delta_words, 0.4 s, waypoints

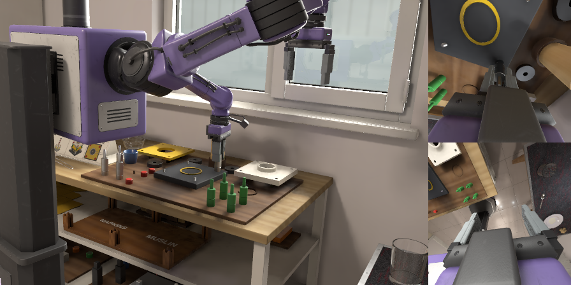R 238 96 1103, 0 100 0, 75 0 -66, 94. L 33 428 1495, -1 100 0, 41 0 91, 24. Base. Camera 515, 1 24 97, 100 -4 0

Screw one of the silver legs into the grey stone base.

R right 0 tipaway 0 L away 1 cw 24 close 24 B500500500
